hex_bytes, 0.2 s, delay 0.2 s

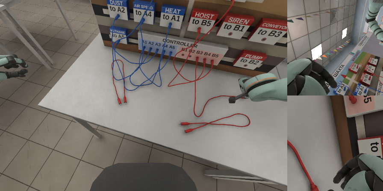R 445 461 300, 50 86 -6, 12 0 99, 7, tips 15 26 91, 15 53 92, 5 36 62. L -307 241 236, 67 51 54, -62 79 3, 6, tips 15 -26 90, 15 -53 92, 6 -36 62. Base. Head 0 46. Camera 502, 0 85 53, 100 0 0

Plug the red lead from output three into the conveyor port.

85280188D800800800E9C800800800800800800800800800800800800800800800EA1800800800800800800800800800800800800800800
